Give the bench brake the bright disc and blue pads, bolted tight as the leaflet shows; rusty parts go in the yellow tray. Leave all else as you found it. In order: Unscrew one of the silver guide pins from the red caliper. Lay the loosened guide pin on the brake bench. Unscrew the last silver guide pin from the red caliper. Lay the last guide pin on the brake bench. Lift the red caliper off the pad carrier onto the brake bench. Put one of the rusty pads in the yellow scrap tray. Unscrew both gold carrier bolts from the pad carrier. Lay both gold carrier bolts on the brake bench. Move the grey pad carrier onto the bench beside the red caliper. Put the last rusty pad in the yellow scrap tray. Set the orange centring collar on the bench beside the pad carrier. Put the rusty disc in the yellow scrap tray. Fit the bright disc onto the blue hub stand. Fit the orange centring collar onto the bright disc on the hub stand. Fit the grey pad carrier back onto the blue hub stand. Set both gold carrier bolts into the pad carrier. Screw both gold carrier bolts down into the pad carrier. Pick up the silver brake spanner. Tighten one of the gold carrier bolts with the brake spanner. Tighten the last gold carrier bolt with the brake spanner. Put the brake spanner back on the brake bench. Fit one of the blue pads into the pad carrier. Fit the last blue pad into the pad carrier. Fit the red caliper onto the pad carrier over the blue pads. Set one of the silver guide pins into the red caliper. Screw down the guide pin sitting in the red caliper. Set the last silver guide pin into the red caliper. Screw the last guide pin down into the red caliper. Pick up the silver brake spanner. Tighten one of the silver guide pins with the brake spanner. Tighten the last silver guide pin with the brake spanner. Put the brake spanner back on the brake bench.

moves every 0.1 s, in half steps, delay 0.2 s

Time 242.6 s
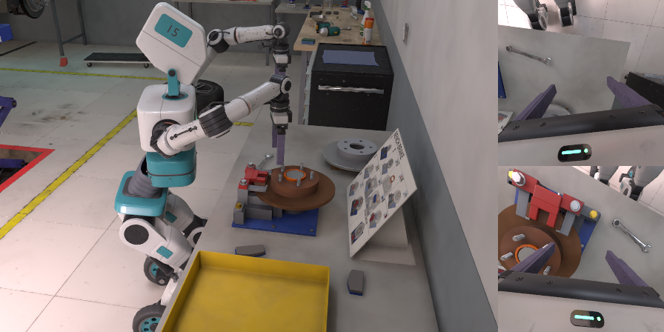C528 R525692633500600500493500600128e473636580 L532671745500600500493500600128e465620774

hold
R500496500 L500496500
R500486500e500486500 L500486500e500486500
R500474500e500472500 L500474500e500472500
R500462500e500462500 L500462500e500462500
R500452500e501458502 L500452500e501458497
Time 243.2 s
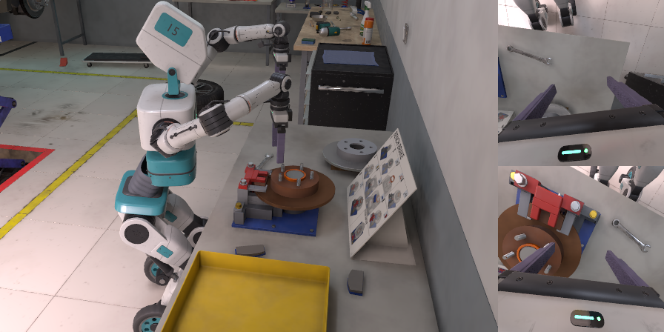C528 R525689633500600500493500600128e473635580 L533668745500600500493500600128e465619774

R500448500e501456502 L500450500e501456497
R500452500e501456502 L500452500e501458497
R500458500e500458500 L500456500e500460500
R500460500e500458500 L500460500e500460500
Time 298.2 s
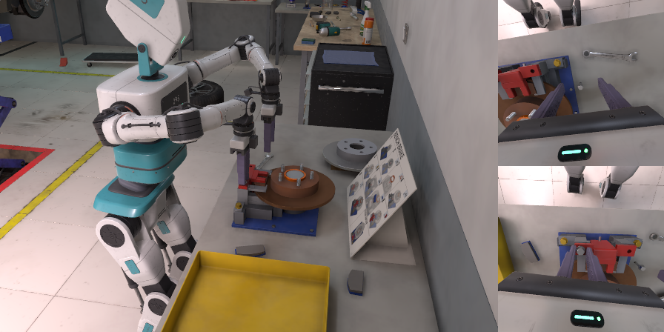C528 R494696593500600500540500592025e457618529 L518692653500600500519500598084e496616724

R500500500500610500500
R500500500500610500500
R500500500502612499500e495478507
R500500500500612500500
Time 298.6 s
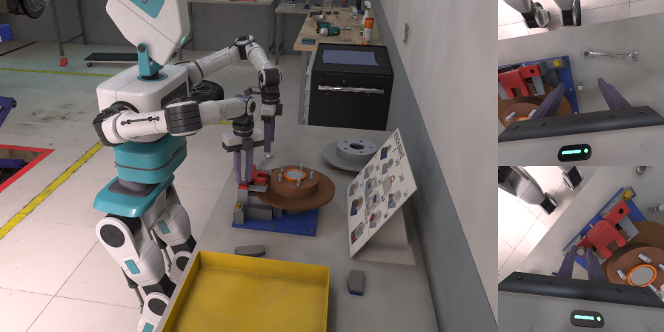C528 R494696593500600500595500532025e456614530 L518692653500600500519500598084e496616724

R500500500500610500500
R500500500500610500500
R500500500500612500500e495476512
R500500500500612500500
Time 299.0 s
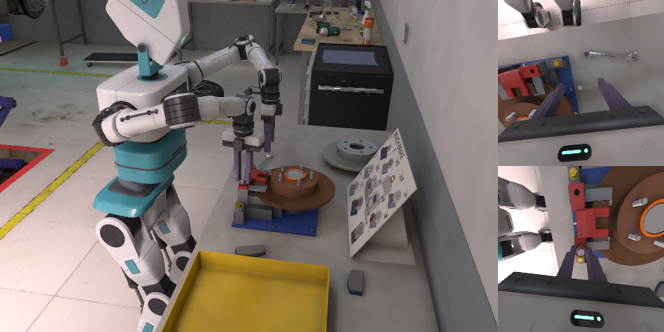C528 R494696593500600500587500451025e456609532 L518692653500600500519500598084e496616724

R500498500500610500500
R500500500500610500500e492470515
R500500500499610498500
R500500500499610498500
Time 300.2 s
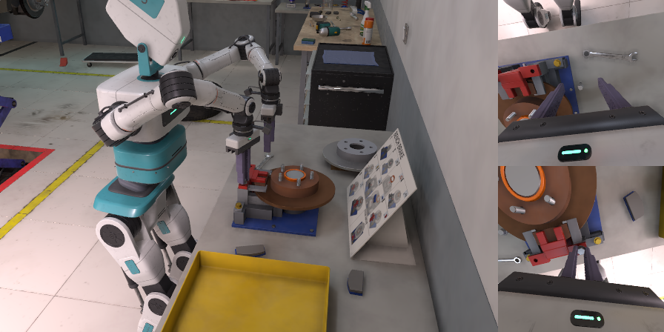C528 R494696593500600500444500417015e453597539 L518692653500600500519500598084e496616724

R501500502500406500500e505522484
R501500502500388500500
R501498502501384502500
R501498502501382502500e507526483
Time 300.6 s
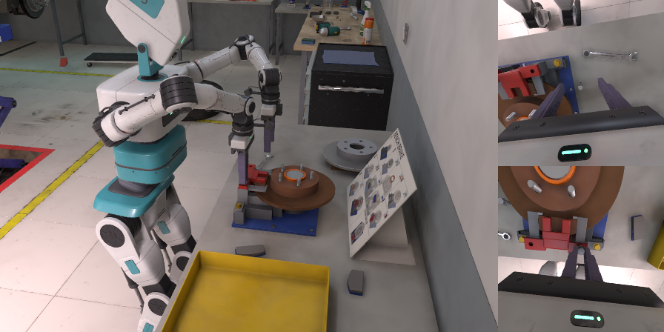C528 R494696593500600499487499401015e453600537 L518692653500600500519500598084e496616724

R501500502500382500500
R501500502502382499500
R501500502500382500500
R499500503500382500500e504522491
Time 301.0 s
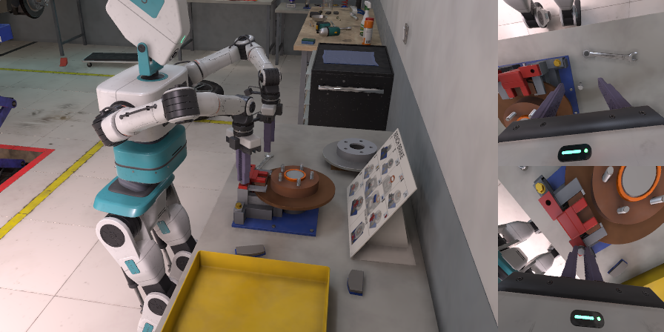C528 R494696593500600499569499427015e455606533 L518692653500600500519500598084e496615724

R499500503501384502500
R499500503501384502500
R499500503501382502500e503518494
R499500503501382502500
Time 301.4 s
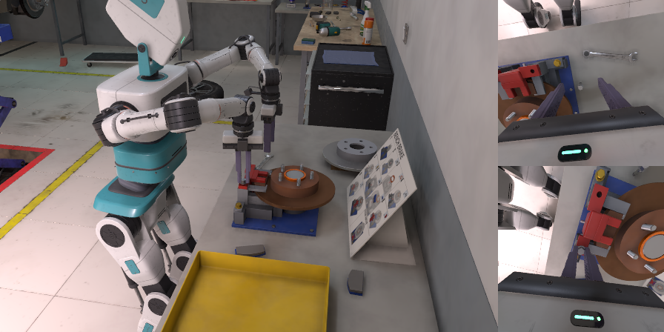C528 R494696593500600499600500507015e456611531 L518692653500600500519500598084e496616724

R499500503501382502500
R499500503501382502500
R497500504501382502500e503516496
R497500504500382500500
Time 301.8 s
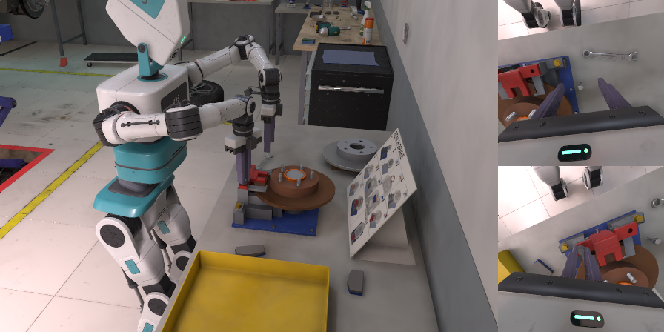C528 R494696593500600500558500582015e457616529 L518692653500600500519500598084e496616724

R497500504500390500500
R498500501501432502500
R498500501501476502500
hold
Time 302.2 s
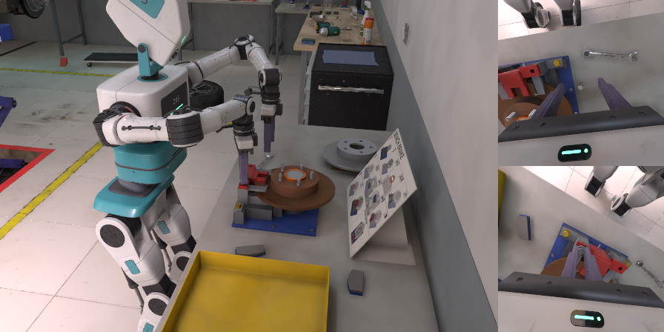C528 R494696593501600500480500598015e457620528 L518692653500600500519500598084e496616724

hold
R498480501
R498460501
R498442501
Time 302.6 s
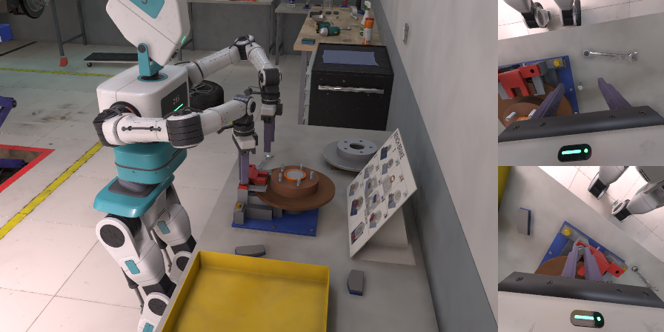C528 R494696593500600500476500597015e457620528 L518692653500600500519500598084e496616724

R500436496500506500500e488462502
R504456473500536500500
R510484447500566500500
R511504437500580500500
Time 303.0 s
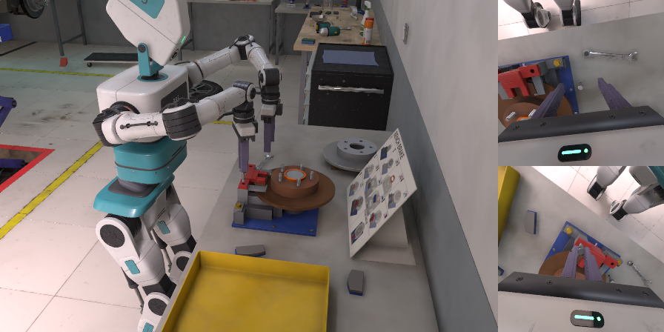C528 R494683592500600500481500598015e455615528 L518692653500600500519500598084e496616724

R513512440498582501500
R511522449498582501500
R507532455500582500500e480502479
R506544460500582500500
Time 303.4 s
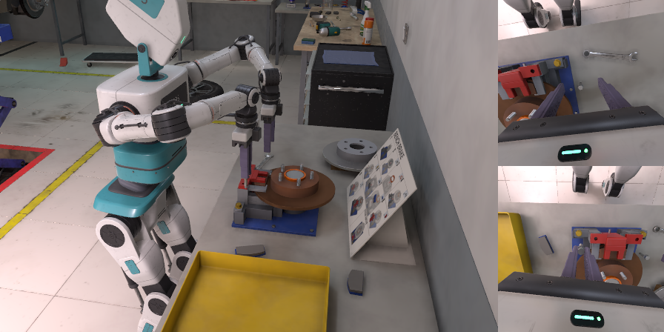C528 R496684580500600500539500592015e450614522 L518692653500600500519500598084e496616724

R506552465499582498500
R507556467499582498500
R507556467500582500500
R507556467500584500500e494514489
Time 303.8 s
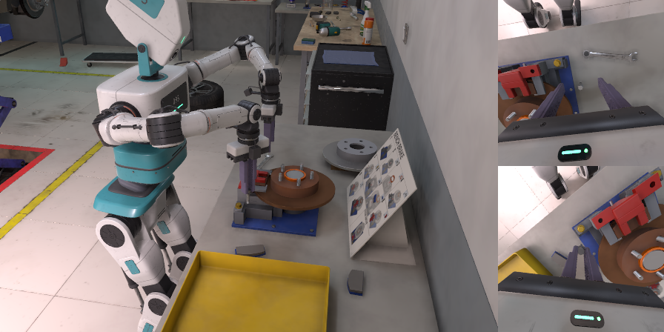C528 R498695571500600500586500552015e447616518 L518692653500600500519500598084e496616724

R506556469500580500500e495512491
R504554475499564498500
R502552483500546500500
R501540490500524500500
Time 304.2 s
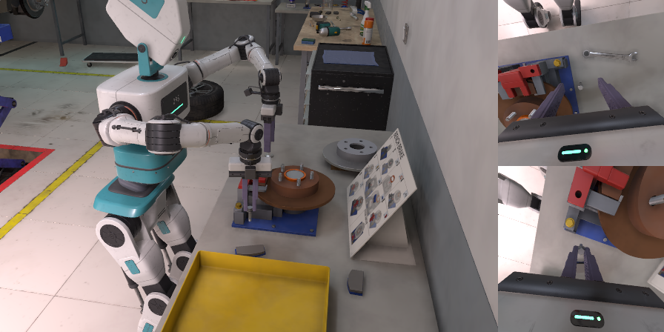C528 R499705565500600500600500500015e446620516 L518692653500600500519500598084e496616724

R501526497
R500516500
R500512500
R500512500
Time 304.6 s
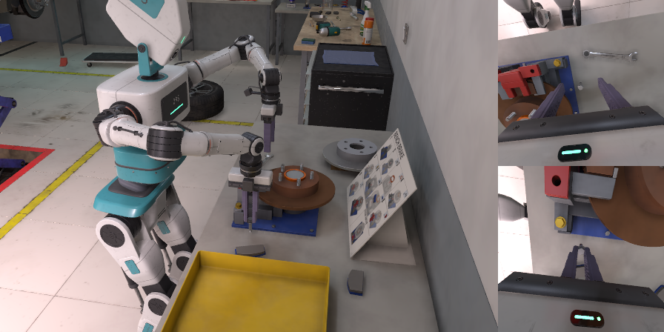C528 R499715562500600500598500479015e446624515 L518692653500600500519500598084e496616724

R500512500
hold
R500500500500500500512
hold
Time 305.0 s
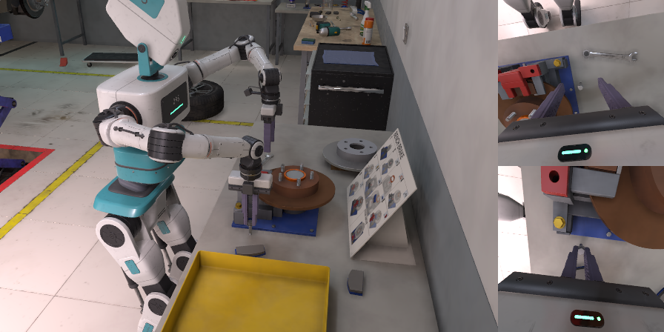C528 R499717562500600500598500479015e447625515 L518692653500600500519500598084e496616724

hold
hold
hold
hold
R500474500 L493500479
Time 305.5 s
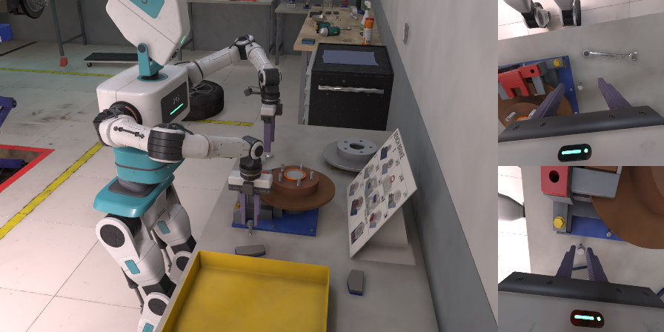C528 R499717562500600500598500479027e447625515 L518692653500600500519500598084e496616724

R498446496500500496514 L485500451
R481440474496500480500 L477500419
R462444452492498464514 L469500396
R455444443491498455500 L465498385e525484395
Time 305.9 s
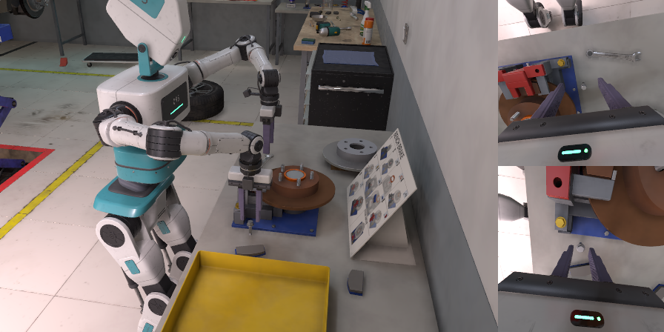C528 R499712562501600500598499479041e445622514 L516692648500600500519500598084e498615720

R457446446492498456506 L466500387e516484391
R467458461493498467500 L468500392e510492397
R477472474495498478500 L470500403e504498407
R491486487 L479500427e499500432
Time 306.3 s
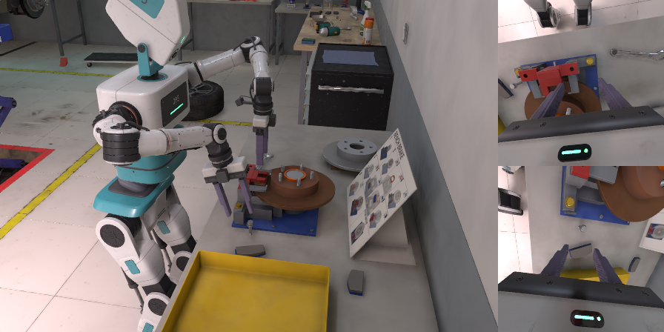C528 R491699551532595494593467481061e419620501 L509692624500600501519499598084e503612698

R498496496497500499500 L487500455e499502460
L494500481e499500485
R500500500500500500500
hold
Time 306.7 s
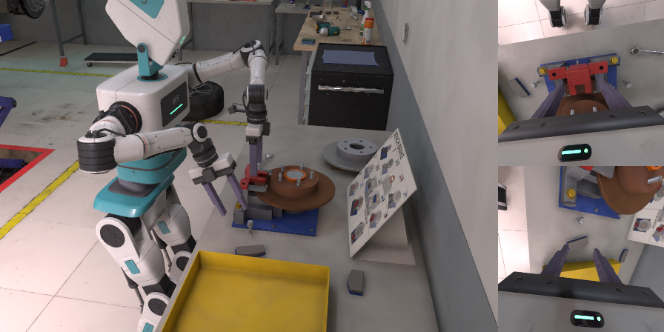C528 R488695547542590492589457483061e410622498 L505692608500600501519499598084e504612682

hold
L503514501
L503528501
L501538502
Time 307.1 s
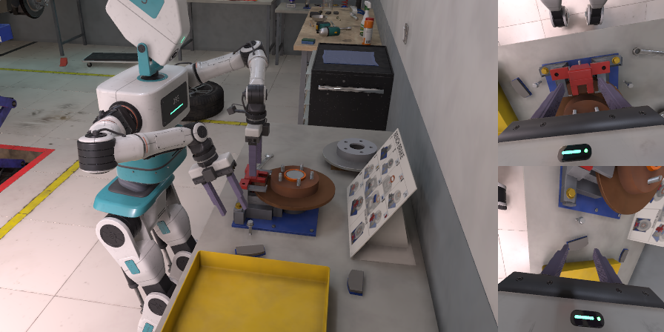C528 R488695547542590492589457483061e409622498 L504692607500600500519500598084e503612681

L501540502
L498528501
L500510500
hold
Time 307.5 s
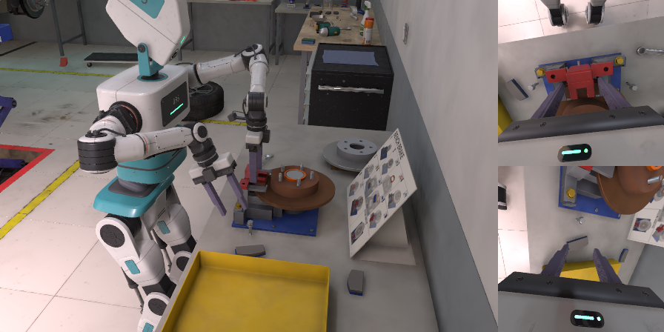C528 R488695547542590492589457483061e410622498 L504699607500600500519500598084e505615681

L500500500
L500500500500500500460
L500500500500500500460
L500500500500500500460
hold
L500500500500500500460
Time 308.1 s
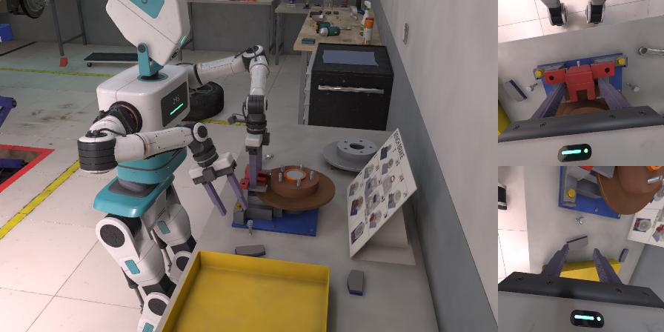C528 R488695547542590492589457483061e410622498 L504700607500600500519500598084e505616681

L500500500500500500490
L500500500500500500490
L500500500500500500490
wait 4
L500494500
L496490502
L480490504
L458488507
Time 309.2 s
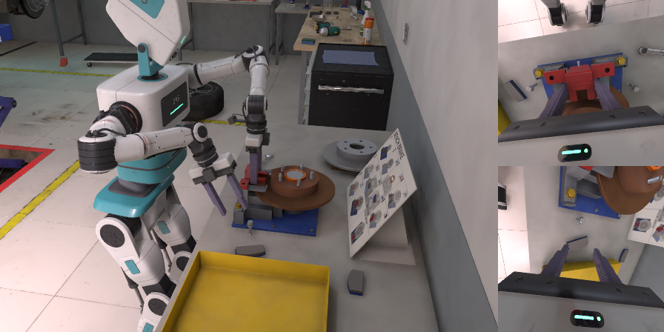C528 R488695547542591492589457483061e410622498 L504700607500600500519500598064e505616681

L443488508
R498500501 L438486511e492476502
L425484513
L411478521500498500500
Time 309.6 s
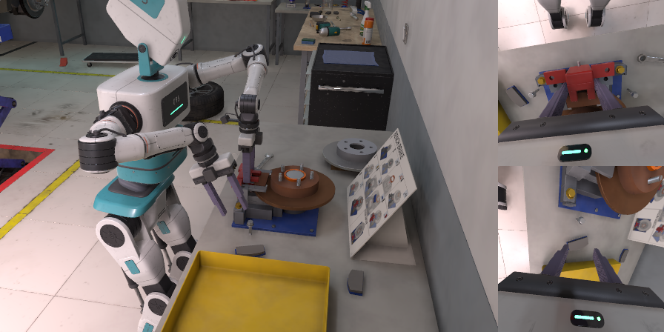C528 R488695547542591492589458483061e410622498 L498700609500600500519500598064e504615682

L419444540501488502500
R500500504 L437422560501476502500
R506496524 L457420567498470501500
R513494550e557470521 L468430567501468502500e475456571
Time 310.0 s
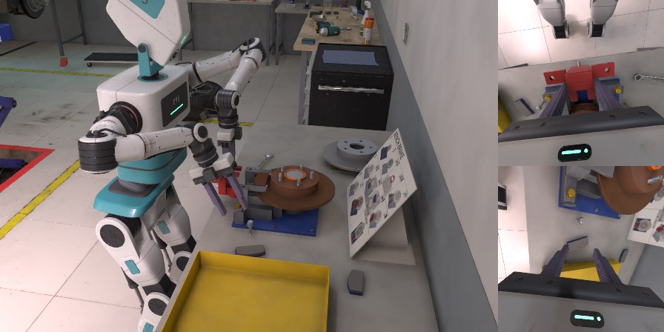C528 R488695547542591492589458483061e410622498 L480696614501600500516500599064e502608683

R523492581e594456540 L498442563501468502500e476470572
R532490605e618452561 L527456558500468500500e481488579
R536488620 L562472555498468501500e484508584
R536488620 L588482552500468500500e489520579
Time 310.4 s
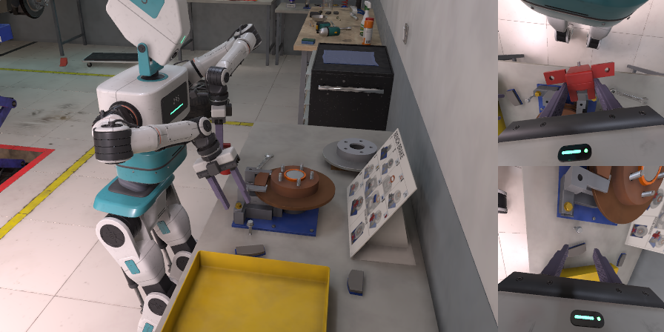C528 R490695555542591492589458483061e422616503 L473683627500600500495500600064e497599698

R535488618 L599488548500468500500e490526569
R534492616 L601490547500468500500e490524558
R531506611 L603494546500468500500e492524548
R528518601 L605496543500470500500e494520535
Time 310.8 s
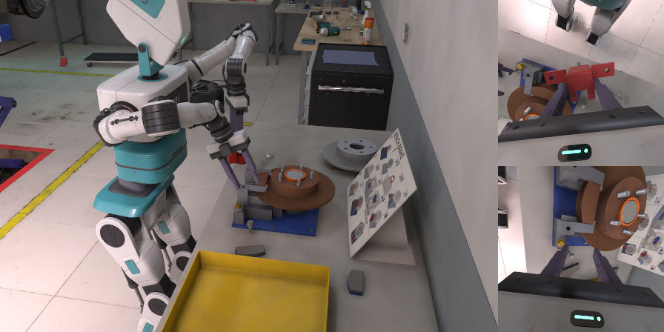C528 R499692583541591491589458483061e447608522 L490679640500600500469500595064e495603715

R520520574 L603502535500470500500e499518519
R513516545 L604506528499468498500e504516507
R506508519 L602512520499468498500e511516492
L605516513499470498500e516514480
